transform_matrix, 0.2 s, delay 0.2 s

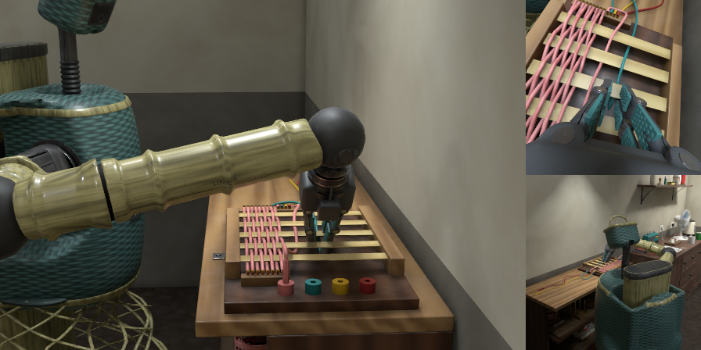R 707 -299 55, -20 55 -81, 94 35 0, 16. Base. Camera 925 -1334 432, -28 92 -26, 96 29 0
matrix: -0.281 0.938 -0.200 0.707 0.763 0.345 0.547 -0.299 0.583 0.001 -0.813 0.055; gripper: 0.016
base: 0.000 0.000 0.000

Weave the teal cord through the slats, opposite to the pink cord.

matrix: -0.252 0.939 -0.236 0.704 0.674 0.345 0.653 -0.291 0.694 0.005 -0.720 0.048
base: 0.000 0.000 -0.001
